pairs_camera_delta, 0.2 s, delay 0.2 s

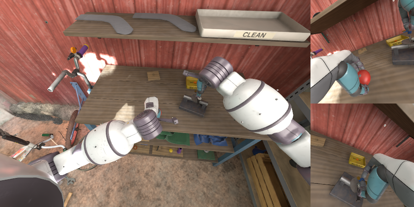R 237 -61 688, -1 61 79, 43 -71 55, 3, tips 24 40 133, 27 71 136, 8 55 79. L 3 47 698, 13 37 92, 18 90 -39, 50, tips 21 -22 153, 33 -92 154, 9 -93 154. Base. Camera 1439, 0 -61 -79

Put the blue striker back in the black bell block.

R: position x=-1 y=+0 z=+2 rotation rx=+0.2 ry=-0.1 rz=+0.1 grip=-3 thumb thumb_x=+1 thumb_y=+4 thumb_z=-1 index index_x=+0 index_y=-5 index_z=-2 middle middle_x=+0 middle_y=+0 middle_z=+0 | L: position x=+0 y=+0 z=-1 grip=-15 thumb thumb_x=+2 thumb_y=-26 thumb_z=-5 index index_x=-1 index_y=+13 index_z=-3 middle middle_x=+0 middle_y=+12 middle_z=-3 | base forward=+0 left=+0 turn_left=+0.0
